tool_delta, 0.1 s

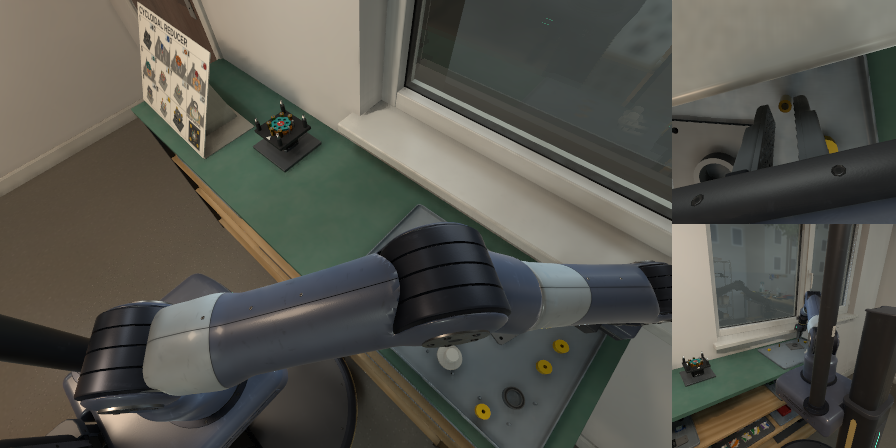R 410 644 166, 15 98 15, 72 0 -69, 20. Base. Camera 691, -6 86 51, 100 7 0

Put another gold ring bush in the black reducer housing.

R501500513500500500500 B500500500
